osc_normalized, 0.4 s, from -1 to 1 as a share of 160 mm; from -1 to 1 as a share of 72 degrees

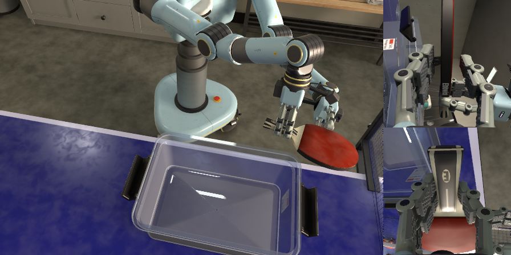R 747 -191 182, 23 -19 -95, -50 82 -28, 24. L 811 -85 163, 59 -76 27, -10 26 96, 35. Camera 1049 -696 885, -51 34 -79, 55 84 1

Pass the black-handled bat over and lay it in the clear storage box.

[0.000, 0.000, 0.000, 0.000, 0.000, 0.000, 0.99, -0.028, 0.035, -0.011, -0.004, -0.005, 0.000, -0.35]
